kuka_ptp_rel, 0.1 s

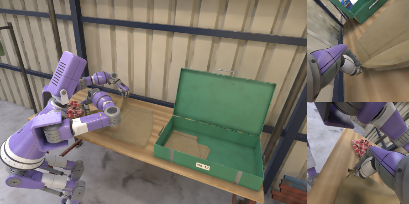R joints 129 0 -84 111 103 -58 -13, 260 196 145, 0 1 -100, -53 85 1, 0, tips 13 34 125, 21 48 125, 3 51 127, -13 47 121. L joints 118 65 -76 61 109 -65 -51, 616 449 102, 7 6 -100, -76 65 -1, 1, tips 15 -37 125, 21 -53 126, 4 -55 126, -12 -48 122. Torso joints 265. Base. Camera 266 -1136 947, 33 81 -48, 93 -35 4

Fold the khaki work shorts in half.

R: PTP_REL {A1 0.26, A2 1.41, A3 1.04, A4 -0.14, A5 1.35, A6 -1.29, A7 -0.87}
R: GRIP(0.0)
L: PTP_REL {A1 0.63, A2 -0.58, A3 -0.02, A4 0.26, A5 -1.04, A6 0.11, A7 0.83}
L: GRIP(0.0)
